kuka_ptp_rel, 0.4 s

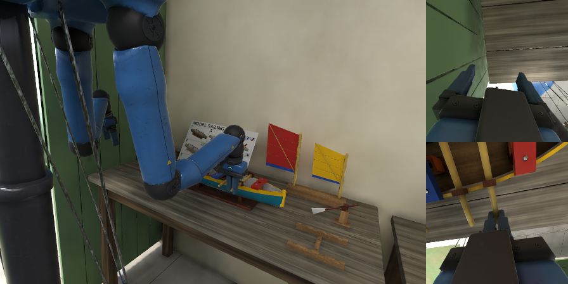R joints -6 6 106 2 -102 -9, 497 -167 113, 16 5 -99, 26 -97 -1, 11. L joints 57 0 124 9 -113 -52, 304 501 173, 22 7 -97, 1 -100 -7, 94. Torso joints 764. Base. Camera -177 -715 529, 68 68 -26, 72 -69 7

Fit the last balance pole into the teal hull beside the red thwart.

R: PTP_REL {A1 0.04, A2 -0.06, A3 0.11, A4 0.02, A5 -0.02, A6 -0.03}
R: GRIP(30.6)
L: PTP_REL {A1 0.04, A2 -0.06, A3 0.11, A4 0.02, A5 -0.03, A6 -0.02}
